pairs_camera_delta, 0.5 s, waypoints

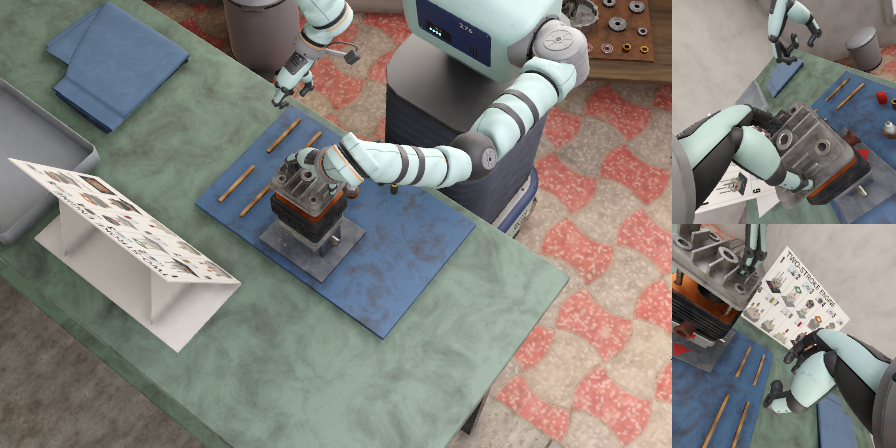R -82 -243 1809, 1 49 87, -80 52 -28, 16, tips 14 19 91, 14 59 91, 5 37 62. L -40 -82 1710, 1 48 88, 79 54 -30, 68, tips 14 0 105, 17 -80 105, 4 -80 105. Base. Camera 1719, -2 -48 -87

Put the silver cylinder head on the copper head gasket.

R: position x=+0 y=+0 z=+0 grip=+1 thumb thumb_x=+0 thumb_y=+0 thumb_z=+0 index index_x=+0 index_y=+0 index_z=+0 middle middle_x=+0 middle_y=+0 middle_z=-1 | L: position x=-1 y=+8 z=+19 rotation rx=+0.1 ry=-0.1 rz=+0.1 grip=-15 thumb thumb_x=+1 thumb_y=-30 thumb_z=-2 index index_x=-1 index_y=+19 index_z=+0 middle middle_x=+1 middle_y=+11 middle_z=-1 | base forward=+0 left=+0 turn_left=+0.0
